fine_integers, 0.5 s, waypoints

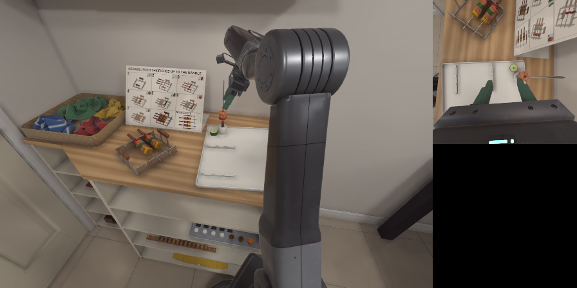R 449 463 334, -13 38 -92, 80 59 13, 53. Base. Head 40 39. Camera -103 56 673, 60 49 -63, 64 -77 0
44886,46262,33407,-12378,-25322,-4112,5321,0,0,0,6906,6812

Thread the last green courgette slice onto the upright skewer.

37666,54385,30179,-6739,-30575,-1127,5321,-2,0,-3,6894,6813
